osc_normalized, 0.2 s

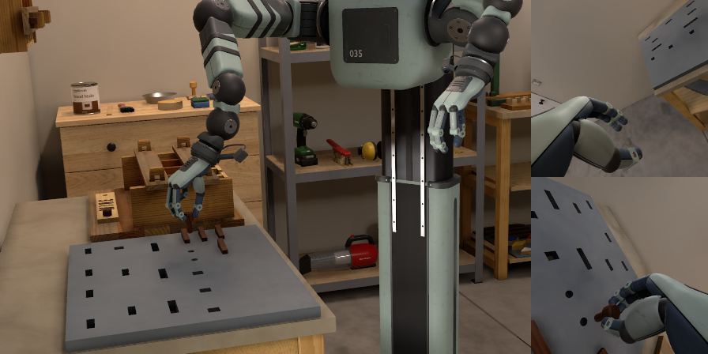R 587 -176 101, 0 0 -100, 91 -42 0, 15, tips 13 26 104, 20 54 105, 5 53 105, -9 36 47. L 473 348 269, 0 0 -100, -98 19 0, 35, tips 13 -16 104, 20 -63 105, 5 -63 105, -8 -34 55. Base. Camera 1725 906 540, -77 -59 -23, -60 80 -5

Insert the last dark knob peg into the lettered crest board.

[-0.007, -0.005, 0.245, 0.000, 0.000, 0.000, 1.00, 0.000, 0.000, 0.000, 0.000, 0.000, 0.000, 0.000, 0.000, 0.000, 0.000, 0.000, 0.000, 0.000, 0.000, 0.000, 0.000, 0.000, 0.000, 0.15, 0.000, 0.000, 0.000, 0.000, 0.000, 0.000, 0.000, 0.000, 0.000, 0.000, 0.000, 0.000, 0.000, 0.000, 0.000]
